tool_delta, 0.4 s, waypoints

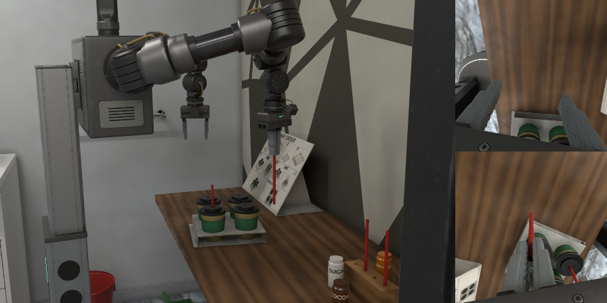R 136 300 1497, 1 100 0, -70 0 -71, 6. L -130 330 1965, 0 100 0, 100 0 1, 70. Base. Camera 614, 0 20 98, 100 1 0

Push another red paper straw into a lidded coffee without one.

R371489514500500500494 L500500500500500500500 B500500500
